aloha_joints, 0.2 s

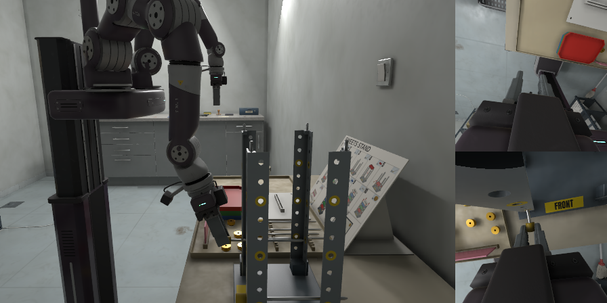R joints 42 56 41 88 -34 -25 -8, 367 -390 107, 36 -1 -93, 0 -100 1, 16. L joints 28 6 28 115 0 32 -27, 330 330 387, 0 0 -100, 1 -100 0, 34. Torso joints 928. Base. Camera 386 -1042 444, -1 98 -20, 100 0 -1
[0.485, 0.098, 0.490, 1.999, -0.003, 0.558, -0.475, 0.36, 0.726, 0.977, 0.708, 1.529, -0.602, -0.432, -0.132, 0.17, 0.928, 0.000, 0.000, 0.000]

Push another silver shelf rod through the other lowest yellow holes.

[0.485, 0.098, 0.490, 1.998, -0.003, 0.559, -0.475, 0.36, 0.710, 0.990, 0.692, 1.515, -0.611, -0.429, -0.105, 0.00, 0.928, 0.000, 0.000, 0.000]
